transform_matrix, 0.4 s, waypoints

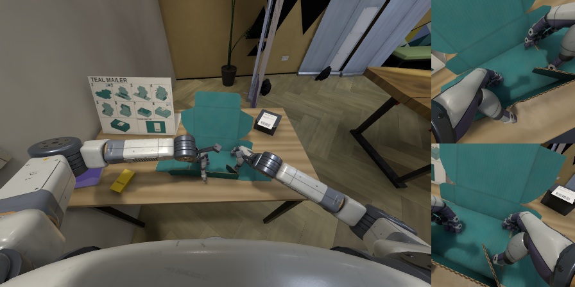R 477 -84 810, 5 47 -88, 100 -9 1, 74, tips 14 3 125, 21 92 125, 4 92 125, -13 93 121, -27 94 107. L 429 45 815, -32 -18 -93, -95 4 32, 87, tips 15 4 125, 21 -98 125, 4 -97 125, -13 -97 122, -27 -98 106. Base. Head 0 52. Camera 119 0 1401, 62 0 -78, 0 -100 0
right matrix: 0.074 0.996 0.045 0.477 0.880 -0.087 0.467 -0.084 0.469 0.005 -0.883 0.810; gripper: 0.074; thumb: 0.014 0.003 0.125; index: 0.021 0.092 0.125; middle: 0.004 0.092 0.125; ring: -0.013 0.093 0.121; little: -0.027 0.094 0.107
left matrix: 0.021 -0.946 -0.325 0.429 -0.984 0.039 -0.176 0.045 0.179 0.323 -0.929 0.815; gripper: 0.087; thumb: 0.015 0.004 0.125; index: 0.021 -0.098 0.125; middle: 0.004 -0.097 0.125; ring: -0.013 -0.097 0.122; little: -0.027 -0.098 0.106
base: 0.000 0.000 0.000
head: 0.001 0.907

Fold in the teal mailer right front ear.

right matrix: 0.079 0.996 0.044 0.465 0.880 -0.090 0.467 -0.065 0.469 0.002 -0.883 0.808; gripper: 0.075; thumb: 0.017 0.002 0.125; middle: 0.004 0.093 0.125; ring: -0.013 0.094 0.121; little: -0.027 0.095 0.108
left matrix: 0.023 -0.926 -0.377 0.429 -0.981 0.052 -0.187 0.047 0.193 0.374 -0.907 0.798; gripper: 0.096; middle: 0.004 -0.117 0.123; ring: -0.013 -0.118 0.116; little: -0.028 -0.099 0.106
